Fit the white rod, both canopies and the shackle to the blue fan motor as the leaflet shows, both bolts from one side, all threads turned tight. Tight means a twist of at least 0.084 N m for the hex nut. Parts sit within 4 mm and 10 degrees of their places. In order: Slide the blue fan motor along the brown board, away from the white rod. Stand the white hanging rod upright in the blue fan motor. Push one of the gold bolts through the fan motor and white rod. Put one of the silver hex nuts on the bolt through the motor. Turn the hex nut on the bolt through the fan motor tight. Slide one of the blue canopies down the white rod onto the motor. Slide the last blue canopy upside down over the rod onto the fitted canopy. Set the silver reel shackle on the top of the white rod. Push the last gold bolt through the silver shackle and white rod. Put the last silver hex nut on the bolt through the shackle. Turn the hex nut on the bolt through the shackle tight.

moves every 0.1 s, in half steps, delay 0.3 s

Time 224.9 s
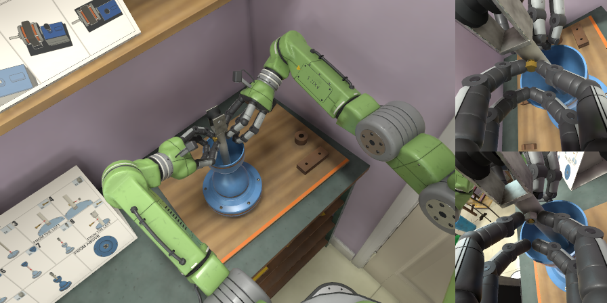C555 R483658371439544434453547575013t518486647i518515647m482508644r482492644e564634349 L468658366554548569545553428006t519511646i518489646m482494645r482503645e486658274

R503500498507500505500t501497500i500502500m500507502r500492502 L503498498495500497500
R502500499516500510500m500506501 L503498498487500490500
R502500499533500520500i500502500 L503500495472500481500
R500500500552500533500r500498500 L503500495456500473500
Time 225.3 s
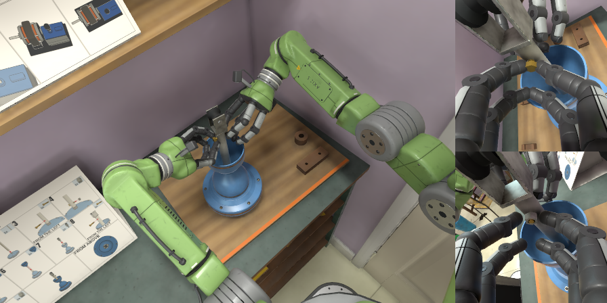C555 R483658371439544434453546575018t518483647i518517647m482514646r482486646e564634349 L468658366554548569545552428006t518511646i518489646m482494645r482503645e486658274

R498500501566500542500 L503498495443500466500
R500500503574500546500r500499500 L503498495436500461500
R500498503574500549500e522536467 L503498495436500461500e461420551
R498498501570500547500 L503496495440500463500
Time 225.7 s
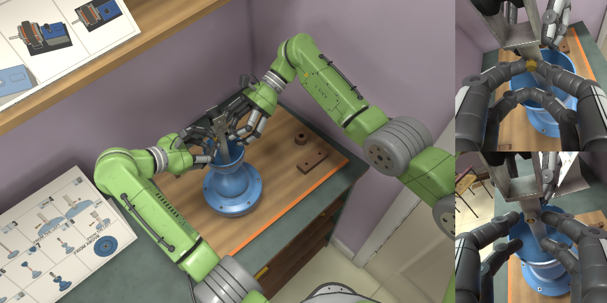C555 R482658372430549449447512584023t519480647i518519647m482519646r482481647e568639343 L468658365563554555551524418006t518511646i518489646m482494645r482503645e482652278

R500498500558502538500t500502499i500497499m500499500r500502499 L503498495450500468500
R502498499541502526500t500507498i500490497m500491498r500509497 L505500493463498479500
R502498499525500516500t500505500i500495500m500496500r500504500 L505498496479498489500
Ri500497501m500497501r500502501 L503498498492500496500
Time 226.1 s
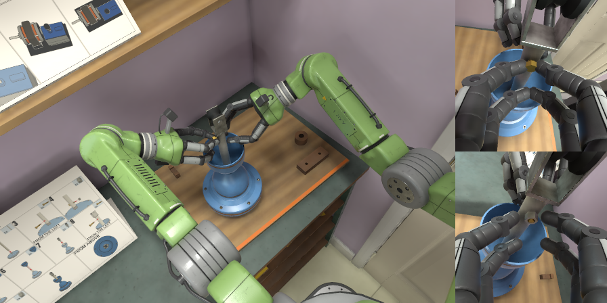C555 R481658374414543475454451574023t519480647i518519647m482519646r482481647e577650330 L469658364579553530550471419006t518511646i518489646m482494645r482503645e474634289

R502498499t500502501i500503501m500498501r500501502
Rt500504500m500496500r500503500e488550514
Rt500502500i500499500m500498500r500502500 L503500498
Rt500505498i500490497m500493497r500507497e490550513
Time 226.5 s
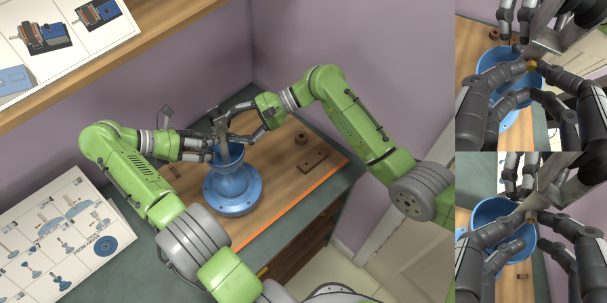C555 R481658374410538481459436565013t519486646i518514647m482514646r482485646e580655325 L470657363583550523548456424006t518511646i518489646m482494645r482503645e471625293

R500498497496500498500 L503500498502500503500
R500498497489500493500i500491497 L503500498511500507500
R502498496476500486500t500506498i500490497m500496499r500504499 L502500499520500512500
R503500495463500479500t500507497i500490496m500496498r500505498 L502500499530502519500
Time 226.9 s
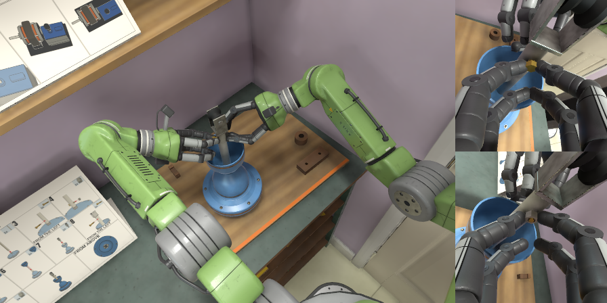C555 R481658374410538481459436565011t519487647i518514646m482511646r482489646e580654325 L470657364583550523548456424006t518511646i518489646m482494645r482503645e471625293

R503500495451500470500t500508497i500488496m500495498r500506498 L502500499541502526500
R503500495442500462500t500509497i500487495m500493498r500507498 L500500500550500532500
R503498495437500458500t500509496i500485494m500492497r500508497 L500500503556500535500
R503498495434500458500t500510496i500484494m500491496r500509496 L500498503557500534500
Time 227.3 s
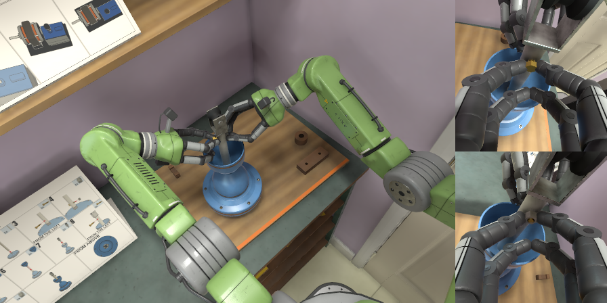C555 R481658374415544472452458577009t519488646i518513646m482506644r482493644e578651329 L469658364577555533551477417006t518511646i518489646m482494645r482503645e474632289

R503498495438500460500t500511495i500483493m500490495r500510495 L498498501553500532500
R503498495446500464500t500512494i500482492m500489494r500511494 L500498500546500530500
R503498495458500472500t500513494i500481491m500488494r500512494 L502498499539502523500
R503498495472500481500i500480491 L502498499527502515500
